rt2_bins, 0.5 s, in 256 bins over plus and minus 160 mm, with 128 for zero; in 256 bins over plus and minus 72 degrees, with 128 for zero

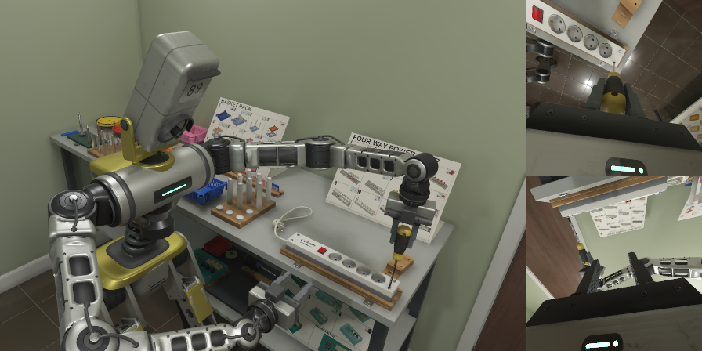R 426 105 146, 1 100 0, -100 1 -1, 50. L 581 345 215, 0 0 -100, 97 24 0, 33. Base. Camera 774 -537 793, -53 72 -45, 79 61 5

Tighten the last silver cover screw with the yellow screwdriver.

0 128 128 128 128 128 128 138 128 128 128 128 128 82 202 128 128 128
